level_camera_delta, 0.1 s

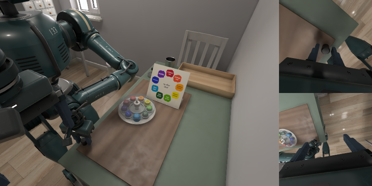R -175 228 127, 0 100 0, -49 0 -87, 110. L -235 539 321, 0 100 0, -99 0 17, 39. Base. Camera 566, 0 64 76, 100 0 0

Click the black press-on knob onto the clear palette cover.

L500500500499500500480 B500500500
